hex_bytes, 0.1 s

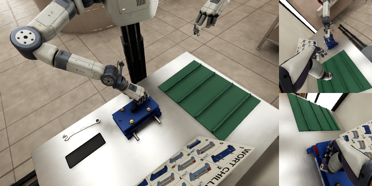R -73 661 422, 0 100 0, 98 0 -20, 13, tips 17 27 107, 18 67 108, 6 43 73, -10 40 64, -22 39 56. L 245 398 609, 0 100 0, 78 0 63, 70, tips 15 -5 125, 24 -89 125, 6 -89 125, -10 -40 66, -22 -40 59. Base. Camera 745, -9 82 57, 99 10 0

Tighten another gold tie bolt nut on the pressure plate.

7F97FE80180F7F16F9DE18008008008008008008008008008008008007FD7FF80D80080080080080080044A800800800800800800800800800800800800800800800800800800
